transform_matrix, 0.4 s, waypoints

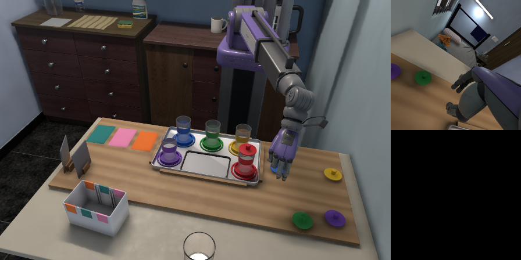R 812 262 982, -1 -1 -100, 99 -15 -1, 32, tips 15 24 122, 24 71 123, 6 71 123, -9 32 78, -18 32 70. Base. Camera 1564 181 1662, -77 -22 -60, -29 96 2
matrix: 0.153 0.988 -0.007 0.812 0.988 -0.153 -0.006 0.262 -0.007 -0.006 -1.000 0.982; gripper: 0.032; thumb: 0.015 0.024 0.122; index: 0.024 0.071 0.123; middle: 0.006 0.071 0.123; ring: -0.009 0.032 0.078; little: -0.018 0.032 0.070
base: 0.000 0.000 0.000

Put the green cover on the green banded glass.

matrix: -0.174 0.985 0.003 0.879 0.985 0.174 -0.004 0.345 -0.004 0.002 -1.000 0.913; thumb: 0.015 0.025 0.122; middle: 0.006 0.071 0.122; ring: -0.009 0.032 0.077
